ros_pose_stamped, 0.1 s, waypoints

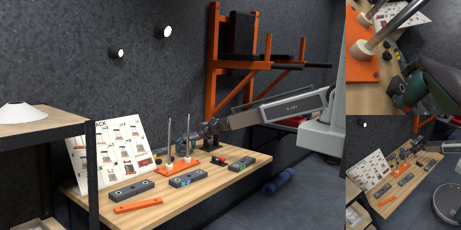R 708 351 34, 38 14 -91, 49 81 33, 60, tips 15 9 122, 24 84 123, 6 84 123, -9 32 79, -18 32 70. Base. Camera -484 1373 586, 77 -61 -21, -62 -79 2
pose: {position: {x: 0.7081, y: 0.3508, z: 0.0344}, orientation: {x: 0.285, y: 0.936, z: 0.125, w: 0.167}}
gripper: {position: 0.0604}
thumb: {thumb_x: 0.0155, thumb_y: 0.0089, thumb_z: 0.1221}
index: {index_x: 0.0237, index_y: 0.0841, index_z: 0.1230}
middle: {middle_x: 0.0065, middle_y: 0.0844, middle_z: 0.1233}
ring: {ring_x: -0.0088, ring_y: 0.0318, ring_z: 0.0786}
little: {little_x: -0.0180, little_y: 0.0323, little_z: 0.0700}
base: {forward: 0.0000, left: 0.0000, turn_left: 0.000}

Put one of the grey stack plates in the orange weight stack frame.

pose: {position: {x: 0.7258, y: 0.3693, z: 0.0352}, orientation: {x: 0.285, y: 0.935, z: 0.126, w: 0.167}}
gripper: {position: 0.0593}
thumb: {thumb_x: 0.0155, thumb_y: 0.0112, thumb_z: 0.1217}
index: {index_x: 0.0237, index_y: 0.0836, index_z: 0.1229}
middle: {middle_x: 0.0064, middle_y: 0.0846, middle_z: 0.1233}
ring: {ring_x: -0.0087, ring_y: 0.0314, ring_z: 0.0774}
little: {little_x: -0.0176, little_y: 0.0326, little_z: 0.0706}
base: {forward: 0.0000, left: 0.0002, turn_left: 0.001}
